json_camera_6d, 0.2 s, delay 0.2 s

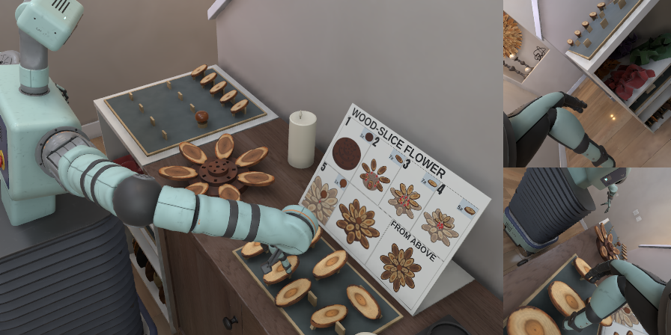R 56 196 1221, 21 70 68, -52 -51 69, 70, tips 12 -2 105, 18 81 105, 4 81 105. L -679 -213 1907, 2 78 62, -85 33 -40, 81, tips 13 10 103, 18 -89 104, 3 -90 105. Base. Camera 1816, -1 -78 -62
{"right": {"position": [0.056, 0.196, 1.221], "rotation": [-0.828, 0.499, -0.257, -0.519, -0.507, 0.688], "gripper": 0.070, "thumb": [0.012, -0.002, 0.105], "index": [0.018, 0.081, 0.105], "middle": [0.004, 0.081, 0.105]}, "left": {"position": [-0.679, -0.213, 1.907], "rotation": [0.520, 0.522, -0.676, -0.854, 0.334, -0.399], "gripper": 0.081, "thumb": [0.013, 0.010, 0.103], "index": [0.018, -0.089, 0.104], "middle": [0.003, -0.090, 0.105]}, "base": [0.000, 0.000, 0.000]}

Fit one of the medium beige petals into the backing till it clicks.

{"right": {"position": [0.061, 0.214, 1.240], "rotation": [-0.819, 0.512, -0.260, -0.534, -0.513, 0.672], "gripper": 0.060, "thumb": [0.012, 0.002, 0.105], "index": [0.018, 0.073, 0.105], "middle": [0.004, 0.075, 0.105]}, "left": {"position": [-0.679, -0.213, 1.907], "rotation": [0.520, 0.521, -0.677, -0.854, 0.334, -0.399], "gripper": 0.081, "thumb": [0.013, 0.010, 0.103], "index": [0.018, -0.089, 0.104], "middle": [0.003, -0.090, 0.105]}, "base": [0.000, 0.000, 0.000]}
